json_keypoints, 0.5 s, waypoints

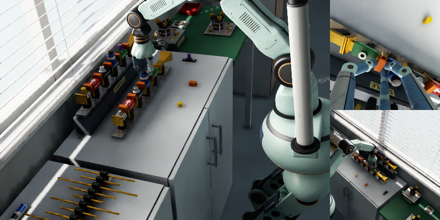R 551 -52 97, 0 -1 -100, 2 100 -1, 10, tips 0 -27 146, 5 1 147, -6 2 147. Base. Camera -125 1326 1002, 33 -74 -58, -93 -35 -9
{"arm": {"points": [551.8, -51.1, 217.1, 551.0, -67.1, 97.2, 551.6, -37.4, 96.9], "thumb": [0.0, -27.1, 145.8], "index": [5.2, 1.2, 146.8], "middle": [-6.0, 1.5, 147.0]}, "base": [0.0, 0.0, 0.000]}

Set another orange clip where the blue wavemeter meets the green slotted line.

{"arm": {"points": [551.8, -51.2, 217.2, 551.0, -70.1, 97.3, 551.8, -34.6, 97.0], "thumb": [0.0, -33.3, 144.9], "index": [7.2, 4.2, 146.8], "middle": [-7.0, 4.5, 147.0]}, "base": [-0.1, 0.1, 0.000]}
